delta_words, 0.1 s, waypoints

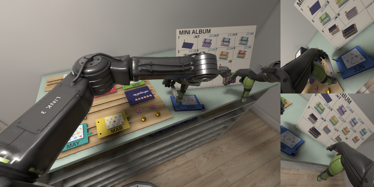R 409 373 380, 0 100 0, -6 0 100, 96, tips 15 -10 124, 23 99 126, 6 104 125, -10 41 66, -22 39 60. L 154 389 386, -11 99 -2, 13 -1 -99, 83, tips 16 1 125, 21 -99 125, 4 -96 126, -12 -93 122, -28 -95 107. Base. Head 6 46. Camera 1270, 0 72 70, 100 0 0

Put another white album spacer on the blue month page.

R down 1 tipaway 0 close 1t500500500i500504498m500500500r500500500l500501498 L right 5 near 1 ccw 1 close 14t501488501i500511502m500500500r500500500l500500500 B500500500 E501499
